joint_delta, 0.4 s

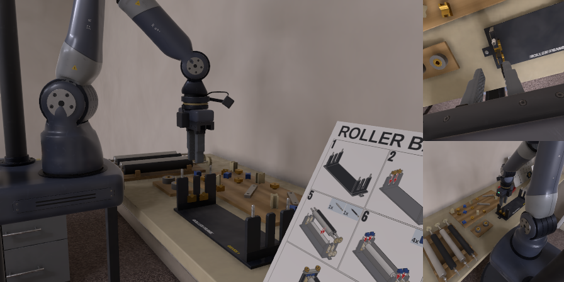R joints 27 20 117 0 43 -26, 331 -139 134, 0 0 -100, -2 -100 0, 31. Torso joints 496. Base. Camera -94 -979 337, 48 86 -17, 87 -49 0

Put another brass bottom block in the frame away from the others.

R373569397496535668500 B500500500
